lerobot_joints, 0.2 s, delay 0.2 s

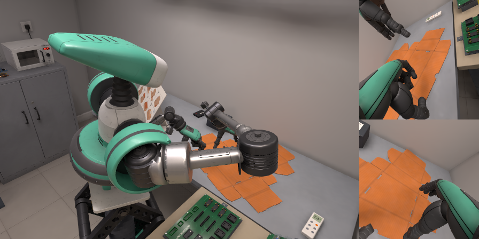R joints 108 30 -106 115 -121 75 -88, 468 -13 198, 0 0 -100, 100 0 0, 96, tips 15 -12 123, 21 106 124, 4 106 125, -13 107 122, -28 104 102. L joints -9 4 -14 141 15 -87 -15, 355 82 112, 9 -6 -99, -82 56 -11, 29, tips 16 -17 107, 16 -77 108, 6 -44 74, -10 -40 66, -21 -39 60. Torso joints 305. Base. Camera -98 -668 843, 37 76 -54, 91 -41 5
{"right_j1.pos": 107.8, "right_j2.pos": 29.7, "right_j3.pos": -106.0, "right_j4.pos": 114.7, "right_j5.pos": -120.7, "right_j6.pos": 75.3, "right_j7.pos": -88.1, "right_grip.pos": 100, "right_thumb_x.pos": 14.9, "right_thumb_y.pos": -12.0, "right_thumb_z.pos": 123.1, "right_index_x.pos": 21.1, "right_index_y.pos": 105.6, "right_index_z.pos": 124.2, "right_middle_x.pos": 3.9, "right_middle_y.pos": 106.3, "right_middle_z.pos": 125.3, "right_ring_x.pos": -12.5, "right_ring_y.pos": 106.7, "right_ring_z.pos": 121.6, "right_little_x.pos": -28.1, "right_little_y.pos": 104.4, "right_little_z.pos": 102.2, "left_j1.pos": -8.7, "left_j2.pos": 4.3, "left_j3.pos": -13.6, "left_j4.pos": 141.4, "left_j5.pos": 14.6, "left_j6.pos": -86.8, "left_j7.pos": -15.3, "left_grip.pos": 30, "left_thumb_x.pos": 15.7, "left_thumb_y.pos": -16.8, "left_thumb_z.pos": 106.8, "left_index_x.pos": 16.0, "left_index_y.pos": -77.1, "left_index_z.pos": 107.6, "left_middle_x.pos": 6.1, "left_middle_y.pos": -43.7, "left_middle_z.pos": 74.2, "left_ring_x.pos": -9.7, "left_ring_y.pos": -40.4, "left_ring_z.pos": 66.3, "left_little_x.pos": -21.3, "left_little_y.pos": -39.4, "left_little_z.pos": 59.9, "t1.pos": 305.0, "forward.pos": 0.0, "left.pos": 0.0, "turn_left.pos": 0.0}

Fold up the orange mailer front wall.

{"right_j1.pos": 107.9, "right_j2.pos": 29.7, "right_j3.pos": -106.0, "right_j4.pos": 114.8, "right_j5.pos": -120.7, "right_j6.pos": 75.3, "right_j7.pos": -88.0, "right_grip.pos": 100, "right_thumb_x.pos": 14.9, "right_thumb_y.pos": -12.0, "right_thumb_z.pos": 123.1, "right_index_x.pos": 21.1, "right_index_y.pos": 105.6, "right_index_z.pos": 124.2, "right_middle_x.pos": 3.9, "right_middle_y.pos": 106.3, "right_middle_z.pos": 125.3, "right_ring_x.pos": -12.6, "right_ring_y.pos": 106.7, "right_ring_z.pos": 121.6, "right_little_x.pos": -28.2, "right_little_y.pos": 104.3, "right_little_z.pos": 102.2, "left_j1.pos": -8.9, "left_j2.pos": 4.3, "left_j3.pos": -13.6, "left_j4.pos": 141.5, "left_j5.pos": 14.6, "left_j6.pos": -86.8, "left_j7.pos": -15.3, "left_grip.pos": 30, "left_thumb_x.pos": 15.8, "left_thumb_y.pos": -16.5, "left_thumb_z.pos": 107.6, "left_index_x.pos": 15.9, "left_index_y.pos": -76.5, "left_index_z.pos": 107.8, "left_middle_x.pos": 6.1, "left_middle_y.pos": -43.7, "left_middle_z.pos": 73.4, "left_ring_x.pos": -9.7, "left_ring_y.pos": -40.8, "left_ring_z.pos": 65.4, "left_little_x.pos": -21.1, "left_little_y.pos": -39.4, "left_little_z.pos": 60.0, "t1.pos": 305.0, "forward.pos": 9.8, "left.pos": -1.3, "turn_left.pos": 1.1}
